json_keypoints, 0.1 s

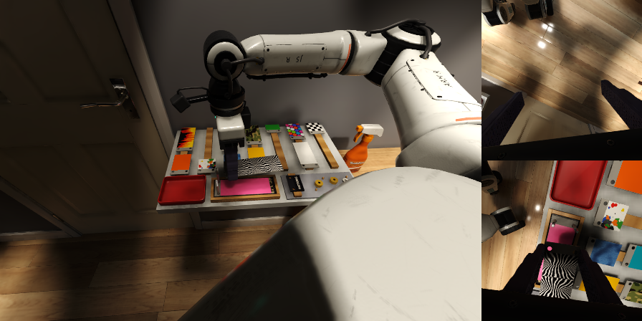R 399 -247 101, -1 -1 -100, 86 -51 0, 55. L 406 246 254, 0 0 -100, 0 100 0, 128. Base. Head -40 46. Camera 132 -52 462, 53 -45 -72, -65 -76 0
{"right": {"points": [399.8, -246.0, 221.0, 366.7, -227.4, 101.1, 431.4, -266.1, 101.0]}, "left": {"points": [405.5, 245.4, 374.2, 405.5, 319.6, 254.3, 405.6, 171.6, 254.1]}, "base": [0.0, 0.0, 0.000], "head": [-0.706, 0.801]}

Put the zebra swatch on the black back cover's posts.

{"right": {"points": [407.9, -228.5, 220.5, 381.7, -209.7, 100.6, 433.9, -247.5, 100.5]}, "left": {"points": [405.3, 245.4, 374.4, 405.2, 319.4, 254.4, 405.3, 171.4, 254.4]}}
